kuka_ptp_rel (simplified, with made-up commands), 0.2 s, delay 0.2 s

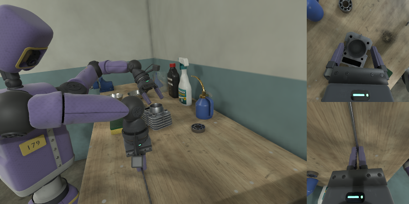R joints 115 -14 -118 59 -56 73 -71, 391 106 28, 0 1 -100, -72 -70 -1, 5. L joints 67 124 -59 116 122 -52 -24, 288 388 127, 61 -16 -78, -25 -97 0, 68. Torso joints 297. Camera 634 -180 345, -50 80 -33, 86 50 -10

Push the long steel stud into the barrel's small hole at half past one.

R: PTP_REL {A1 1.66, A2 1.85, A3 4.65, A4 -0.29, A5 3.32, A6 -0.40, A7 2.55}
R: GRIP(0.0)
L: PTP_REL {A1 0.06, A2 3.54, A3 4.77, A4 -0.42, A5 2.69, A6 -7.91, A7 0.14}
